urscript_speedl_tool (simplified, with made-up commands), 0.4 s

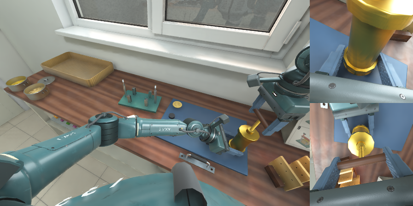R 329 323 251, 0 100 1, 7 -1 100, 77. L 323 485 251, 90 42 -12, -12 -1 -99, 60. Base. Camera 514, 0 70 71, 100 0 0

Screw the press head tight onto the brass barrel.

right: speedl(in_tool([-0.001, -0.002, 0.000, -0.01, 0.01, 0.01]), a=5)
right: rq_move(45)
left: speedl(in_tool([0.000, 0.001, -0.001, 0.01, 0.00, -0.01]), a=5)
left: rq_move(77)
set_base([0.000, 0.000, 0.000])
